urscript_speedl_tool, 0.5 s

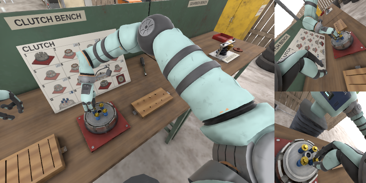R -173 423 308, 0 100 0, -7 0 -100, 10, tips 13 25 105, 20 47 106, 6 49 106. L -363 329 209, 1 100 0, -39 1 -92, 5, tips 13 -27 105, 13 -52 106, 6 -37 62. Base. Head -29 41. Camera 550, 4 71 70, 100 -5 0

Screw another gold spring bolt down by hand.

speedl(in_tool([0.000, -0.002, 0.001, 0.01, -0.01, 1.02]), a=5) # right
rq_move(255) # right
set_thumb([0.003, 0.020, -0.006]) # right
set_index([-0.001, -0.012, -0.003]) # right
set_middle([0.000, -0.012, -0.004]) # right
speedl(in_tool([0.001, -0.001, 0.000, 0.00, 0.00, 0.00]), a=5) # left
rq_move(239) # left
set_thumb([0.000, 0.000, 0.000]) # left
set_index([0.000, 0.000, 0.000]) # left
set_middle([0.000, 0.000, 0.000]) # left
set_base([0.000, 0.000, 0.000])
set_head([0.00, 0.00])
